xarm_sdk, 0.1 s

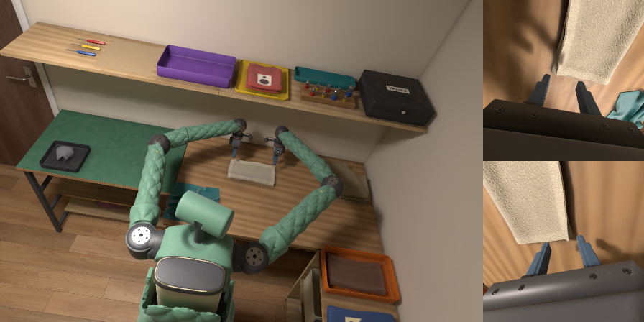R 858 -365 79, -21 0 -98, 98 -1 -21, 48. L 861 -101 81, -21 0 -98, -98 1 21, 47. Base. Camera -565 -65 1547, 68 -4 -73, 9 -99 15
right.set_servo_cartesian([858.3, -365.2, 79.2, -168.0, 0.0, 89.6])
right.set_gripper_position(369)
left.set_servo_cartesian([860.6, -100.8, 80.7, 168.1, 0.1, -90.6])
left.set_gripper_position(366)
base.move(0.0, 0.0, 0.0)

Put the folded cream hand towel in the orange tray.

right.set_servo_cartesian([858.1, -362.8, 77.7, -168.2, -0.1, 89.6])
left.set_servo_cartesian([860.7, -103.0, 79.4, 168.0, 0.1, -90.6])
